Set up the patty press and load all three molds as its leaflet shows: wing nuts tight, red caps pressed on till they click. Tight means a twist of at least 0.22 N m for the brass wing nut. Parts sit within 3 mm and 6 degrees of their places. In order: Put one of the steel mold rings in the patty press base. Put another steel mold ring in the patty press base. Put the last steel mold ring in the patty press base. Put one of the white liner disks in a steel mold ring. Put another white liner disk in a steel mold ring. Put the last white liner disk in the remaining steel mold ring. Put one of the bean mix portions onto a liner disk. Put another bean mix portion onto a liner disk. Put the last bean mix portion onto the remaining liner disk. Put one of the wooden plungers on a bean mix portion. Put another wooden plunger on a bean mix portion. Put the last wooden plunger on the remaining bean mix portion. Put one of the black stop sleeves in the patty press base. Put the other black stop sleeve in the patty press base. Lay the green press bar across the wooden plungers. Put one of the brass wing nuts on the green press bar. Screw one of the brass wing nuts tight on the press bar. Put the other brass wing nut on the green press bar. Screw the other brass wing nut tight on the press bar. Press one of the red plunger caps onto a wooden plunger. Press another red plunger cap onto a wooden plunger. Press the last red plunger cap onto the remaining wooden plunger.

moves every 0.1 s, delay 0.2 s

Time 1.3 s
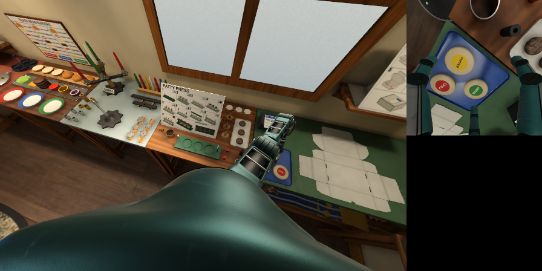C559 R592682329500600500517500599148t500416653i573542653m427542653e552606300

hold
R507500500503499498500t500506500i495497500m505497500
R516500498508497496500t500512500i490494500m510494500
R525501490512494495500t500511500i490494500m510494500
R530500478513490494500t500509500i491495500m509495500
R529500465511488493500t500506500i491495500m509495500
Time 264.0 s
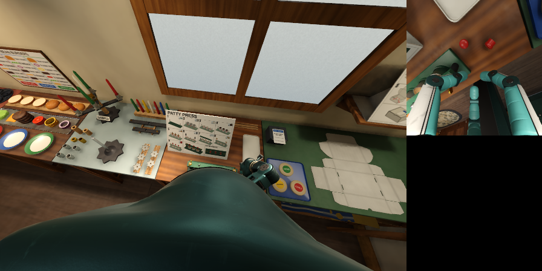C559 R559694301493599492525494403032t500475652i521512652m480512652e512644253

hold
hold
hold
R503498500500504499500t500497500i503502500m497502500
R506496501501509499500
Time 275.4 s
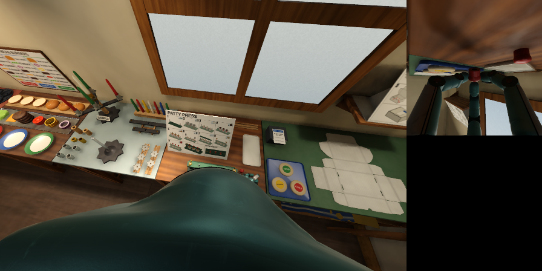C559 R580707302569554547474458587016t500480652i518510652m494504647e498645241

R500509500
R500508499
hold
R500501500
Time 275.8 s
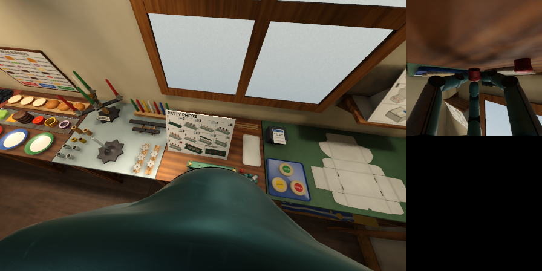C559 R580711302569554547474458587016t500480652i518510652m494504647e499645242

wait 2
Rt500507497i491494496
Rt500502499i497498499
Rt500499500i501500500
Rt500499500i501501500m499501500
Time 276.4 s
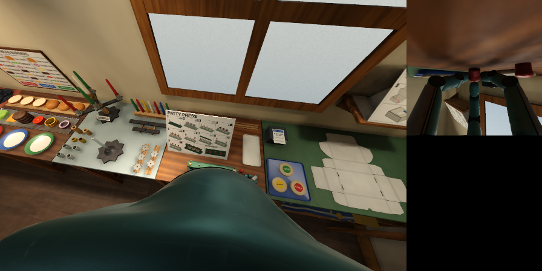C559 R580712302569554547474458587016t500480652i518511652m494504647e500645242

Rt500499500i501501500m498501501
Rt500498500i502501500m497502501
Rt500494500i504503500m492505502
Rt500492500i506503499m486508503
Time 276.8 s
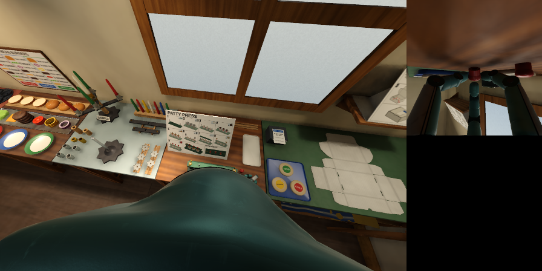C559 R580712302569554547474458587019t500478652i520512653m493504647e500645242

Rt500495501m486508504
Rt500498500i502501500m489506503
hold
Rm496502501
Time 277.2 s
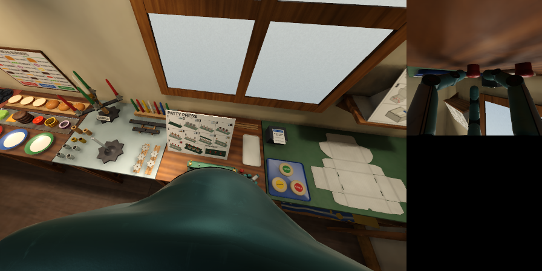C559 R580712302569554547474458587037t500471652i525514652m481511650e500645242

R499499500
R495492497
R491484494
R492481494
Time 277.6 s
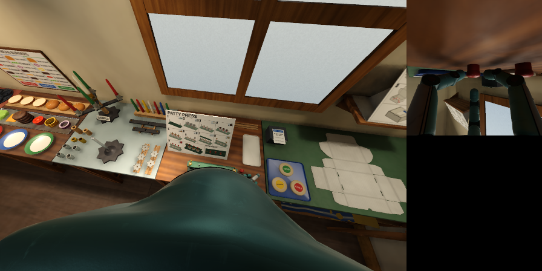C559 R580712302569554547474458587042t500471652i526515653m475514652e499645242

R496481497
R499488499
hold
hold
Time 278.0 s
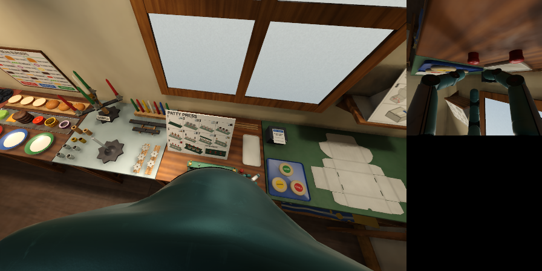C559 R577704300569555547474458587043t500471652i526515653m475515652e496644237

hold
hold
R501499498501504502500t500502500i498499500m502499500
R504499495503508504500i497498499
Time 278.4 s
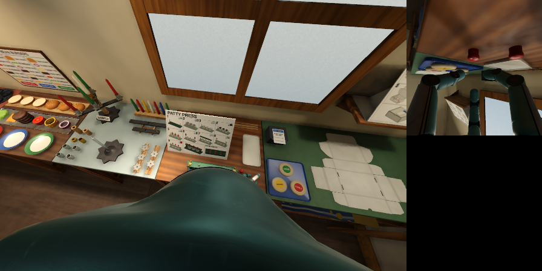C559 R577703300569555547474458587043t500471652i526515653m474515652e496644237

R506499493505512505500t500505499i492496498m507496498
R507499492506515506500t500499500i499499500m501500500
R507498492507516507500t500504499i495497499m505497499
R506498491507516508500t500499501i503502501m498501501
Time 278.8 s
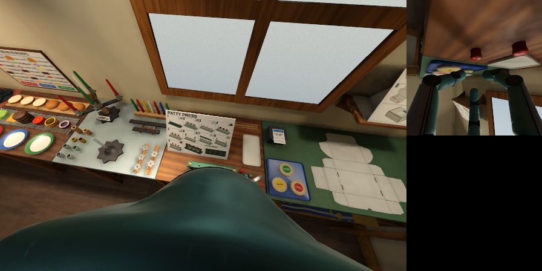C559 R579703297572556540489452587034t500474652i521512651m478513651e497644239

R506498491506516508500t500500501
R506497492506516507500i503502501
R506498492507515506500
R506498492507516506500
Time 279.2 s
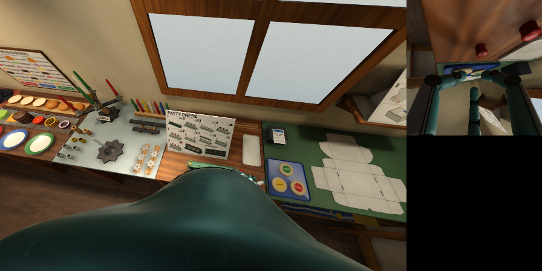C559 R581702294574561530513444582035t500474652i522513652m478513652e499645242

R506498493506516507500
R505498493506516507500
R505498493507516506500
R504498494507516506500
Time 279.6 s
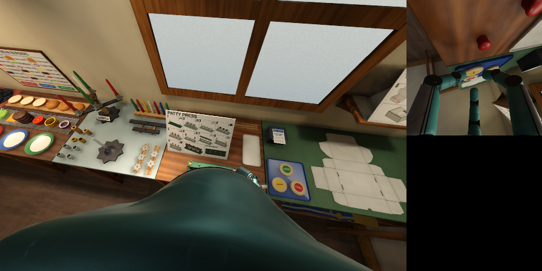C559 R584701290573565518537439570037t500473653i523513652m477513652e501645245

R504498495507515505500
R503499496506514505500
R503499497505513504500
R502499498504511503500
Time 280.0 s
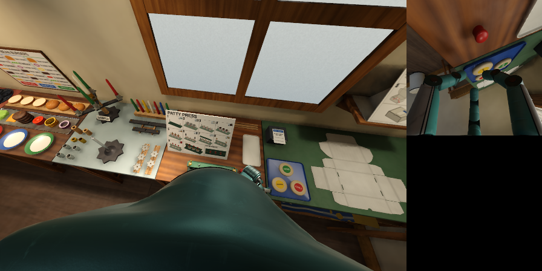C559 R585701287571570508558436551037t500473653i523513652m477513652e505645248

R501500498504509503500
R501500499504508503500
R501500499504508502500
R500500499503508502500
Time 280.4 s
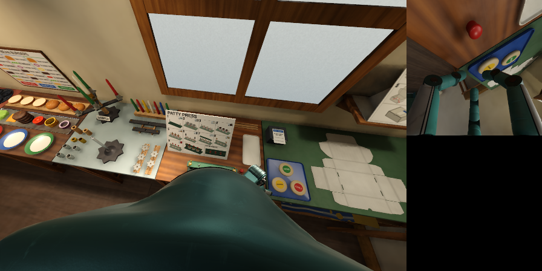C559 R586701285567574501570437534037t500473653i523513652m477513652e508645251

R500500500503508502500
R501500500504508502500
R500500500504508502500
R500500500503509502500
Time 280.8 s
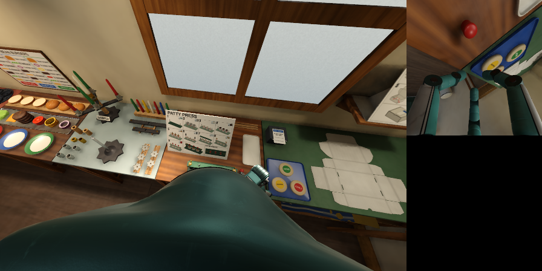C559 R586701285565576497574437523037t500473653i523513652m477513652e509645252

R500500501503509503500
R500500501504508502500
R500500501504508502500
R499501501503508502500
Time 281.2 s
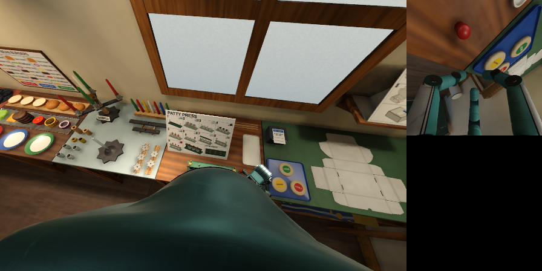C559 R586701285561579492579440508037t500473653i523513652m477513652e511644253

R499501501503508502500
R499500501504509502500
R499500501504510502500
R499501502504510502500
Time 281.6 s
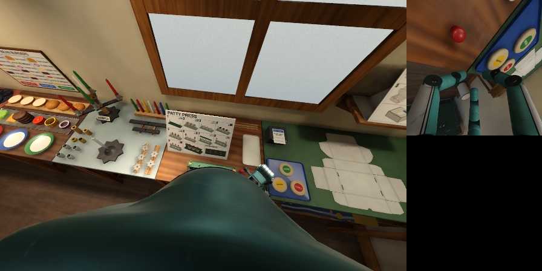C559 R586701285558581489581441496037t500473653i523513652m477513652e512644254

R499501503504511502500
R499500503505513502500
R499501503506514503500
R498501503506515503500
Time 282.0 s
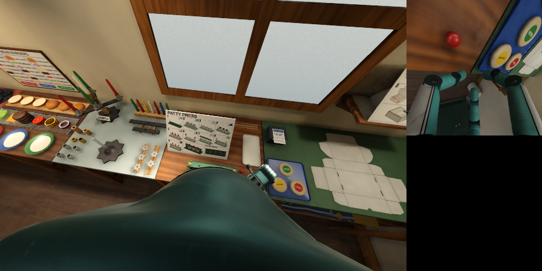C559 R585702286553583485581445480037t500473653i523513652m477513652e514644254

R498501503506517503500
R498501504506517502500
R498501504506517502500
R498501505506517502500
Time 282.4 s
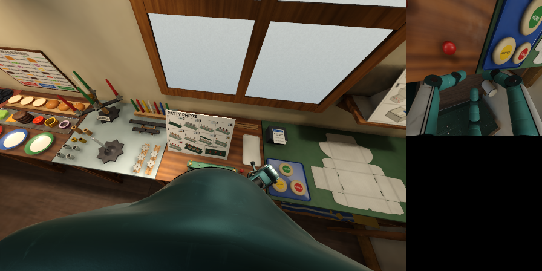C559 R584702288544587480574452453037t500473653i523513652m477513652e516644255

R498501505506517502500
R497501504506517502500
R497501504507517502500
R498501504506517502500
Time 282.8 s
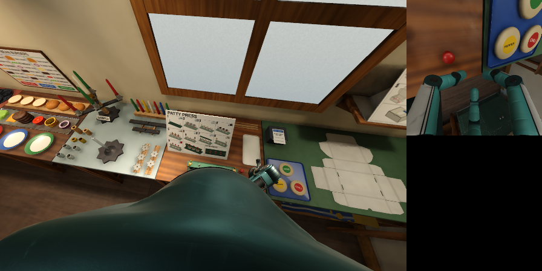C559 R583703289537590478562458434037t500473653i523513652m477513652e517643256

R498501504506517502500
R498501505506518502500
R497501505506518502500
R498501505506517502500
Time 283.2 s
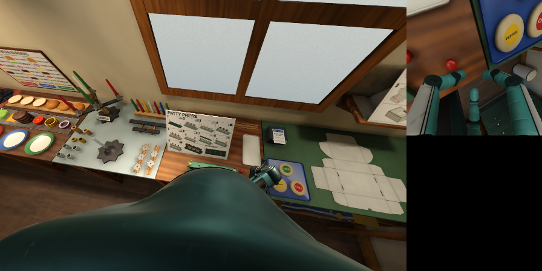C559 R582703291527594478540468414037t500473653i523513652m477513652e517644255

R498502504505517501500
R498502504505517501500
R497501504506517501500
R497501504506517501500
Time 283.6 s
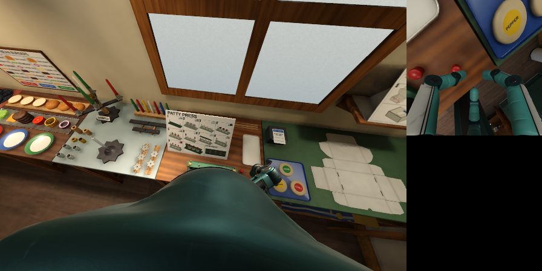C559 R581704293519596479519475405037t500473653i523513652m477513652e516644255

R498501504505518502500
R499501504505518502500
R499502504505517501500
R498502504505517501500
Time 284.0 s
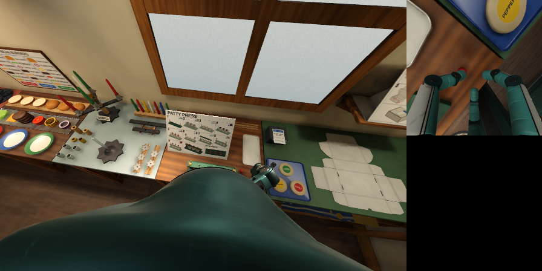C559 R579704295512598483492484402037t500473653i523513652m477513652e515644254

R498501504506517501500
R498502504506517501500
R498502504505517501500
R498502504505517501500
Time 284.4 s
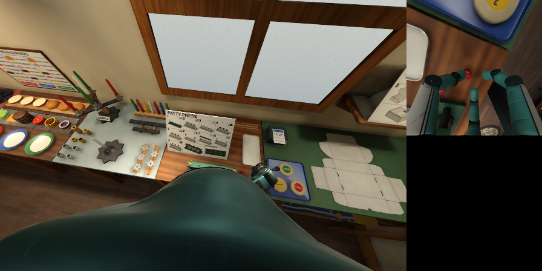C559 R579705297505599489467491406037t500473653i523513652m477513652e513644253

R499502503505516501500
R499502502504514501500
R499502502504511501500
R499501502503508501500
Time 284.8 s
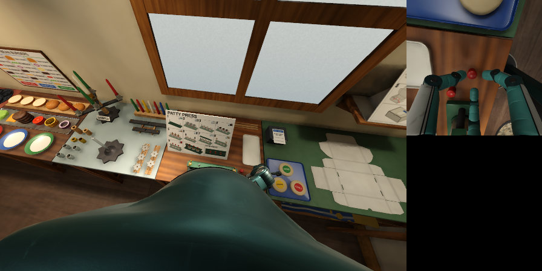C559 R578706299501600496444497417037t500473653i523513652m477513652e511644252

R500501500501505500500
R500500500
R500500500500500500500
hold
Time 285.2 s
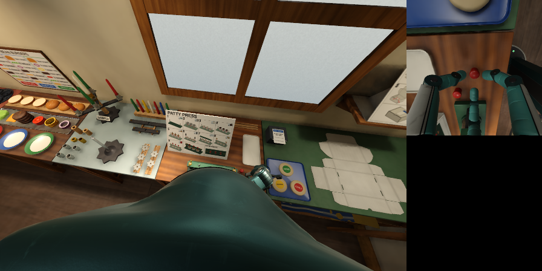C559 R578707300500600500433500426037t500473653i523513652m477513652e510645252

R500500500
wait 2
R499505500
R499511499
R500514500
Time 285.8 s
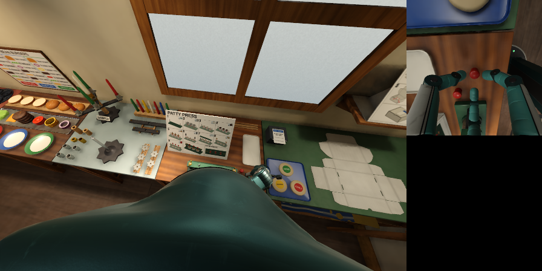C559 R577707300500600500433500426037t500473653i523513652m477513652e510645252

R500514500
R500511500
R500509500
R500505500
